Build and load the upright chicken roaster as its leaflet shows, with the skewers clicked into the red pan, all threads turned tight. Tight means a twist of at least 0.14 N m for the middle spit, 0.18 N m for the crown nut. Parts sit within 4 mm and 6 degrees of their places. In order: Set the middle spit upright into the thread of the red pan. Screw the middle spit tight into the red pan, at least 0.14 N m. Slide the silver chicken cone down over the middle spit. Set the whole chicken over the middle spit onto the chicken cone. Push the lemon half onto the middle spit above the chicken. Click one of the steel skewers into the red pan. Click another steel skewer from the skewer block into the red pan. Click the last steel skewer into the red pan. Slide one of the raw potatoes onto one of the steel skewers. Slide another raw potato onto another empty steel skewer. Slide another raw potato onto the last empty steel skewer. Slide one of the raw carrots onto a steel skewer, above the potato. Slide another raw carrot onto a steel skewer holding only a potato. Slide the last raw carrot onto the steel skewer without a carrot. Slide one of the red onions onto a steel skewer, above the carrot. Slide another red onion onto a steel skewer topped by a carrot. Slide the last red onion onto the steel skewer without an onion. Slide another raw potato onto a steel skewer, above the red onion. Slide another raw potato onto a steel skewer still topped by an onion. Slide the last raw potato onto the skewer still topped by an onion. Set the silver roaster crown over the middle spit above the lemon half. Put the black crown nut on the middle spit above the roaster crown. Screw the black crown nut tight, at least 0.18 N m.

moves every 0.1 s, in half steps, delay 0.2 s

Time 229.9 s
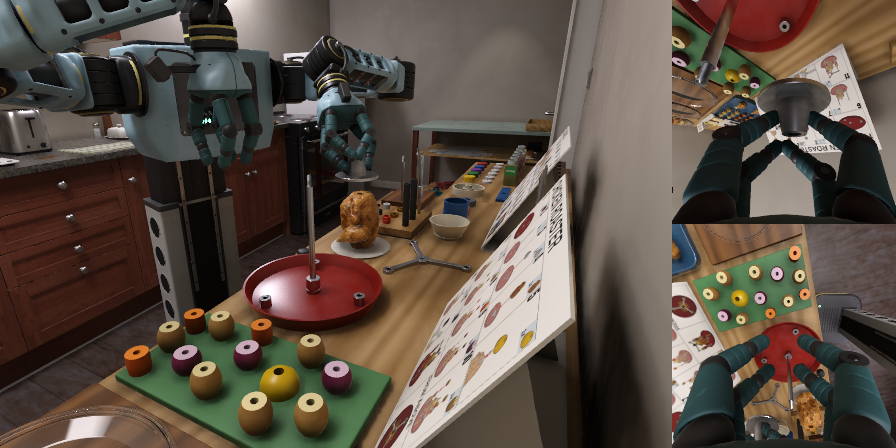C520 R462524388500600500428500570028t519478631i519522631m481518631r481482631e390492372 L504526415519573434596500528024t518530631i519490631m481493630r481503631e539498511

L428480512500512500500
L452494509
L477498505
L490498503
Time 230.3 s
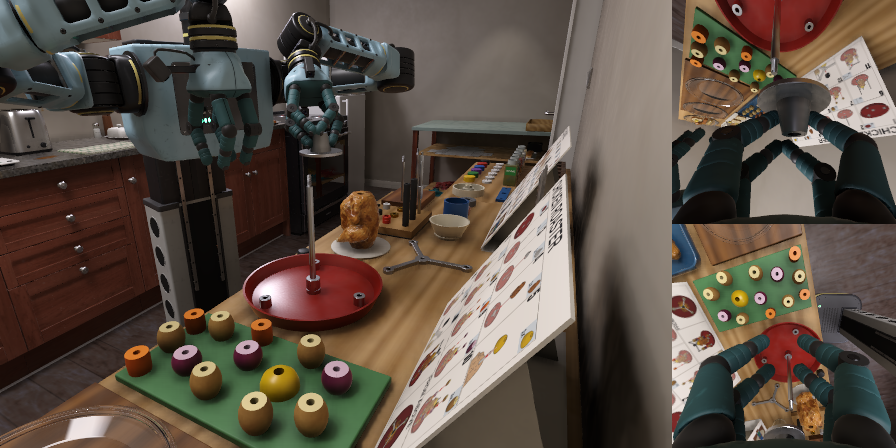C520 R462524388500600500428500570028t519478631i519522631m481518631r481482631e390491372 L490520417514573433598500520024t518530631i519490631m481493630r481503631e537494506

hold
L497498503500502500500
hold
hold
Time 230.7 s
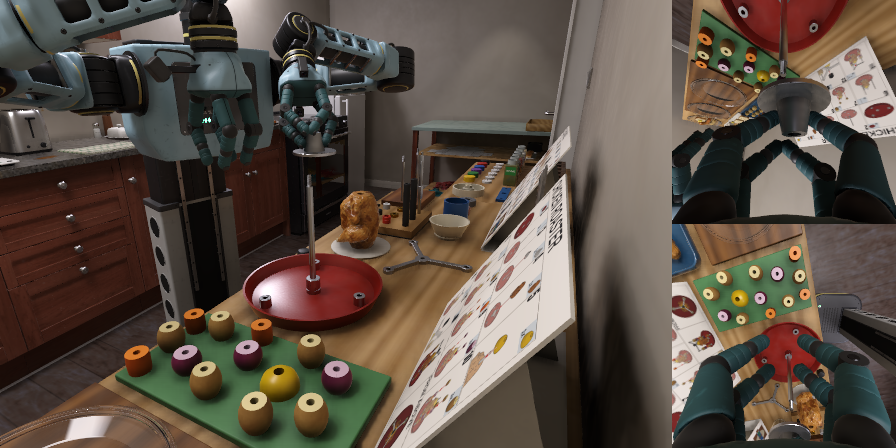C520 R462524388500600500428500570028t519478631i519522631m481518631r481482631e390491372 L489520417513573433598500519024t518530631i519490631m481493630r481503631e537494505

hold
L494518500
L485538499
L484550498
L485546499
